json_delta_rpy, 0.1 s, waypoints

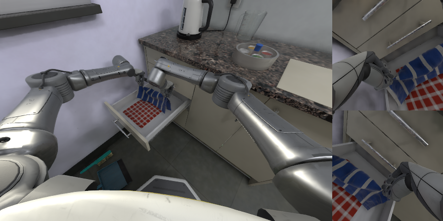R 703 89 634, 0 -1 -100, 89 -45 0, 0, tips 17 40 134, 25 53 135, 6 52 136, -11 52 132. L 803 293 632, -1 0 -100, -90 44 0, 0, tips 17 -41 134, 25 -53 135, 7 -52 136, -11 -52 132. Base. Camera 132 12 1165, 63 8 -77, 13 -99 0

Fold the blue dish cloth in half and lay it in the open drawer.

{"right": {"position": {"x": -8.3, "y": -1.9, "z": -21.2}, "rotation": {"roll": 0.0, "pitch": -0.4, "yaw": 1.3}, "thumb": {"thumb_x": 1.0, "thumb_y": 13.9, "thumb_z": -5.0}, "index": {"index_x": -2.8, "index_y": -9.0, "index_z": -3.9}, "middle": {"middle_x": -0.3, "middle_y": -5.0, "middle_z": -3.2}}, "left": {"position": {"x": -7.9, "y": -2.3, "z": -20.5}, "rotation": {"roll": 0.1, "pitch": -0.2, "yaw": 0.8}, "thumb": {"thumb_x": 1.0, "thumb_y": -13.8, "thumb_z": -5.1}, "index": {"index_x": -2.0, "index_y": 8.8, "index_z": -3.6}, "middle": {"middle_x": -0.7, "middle_y": 5.6, "middle_z": -2.9}}, "base": {"forward": -0.6, "left": 0.3, "turn_left": 0.1}}
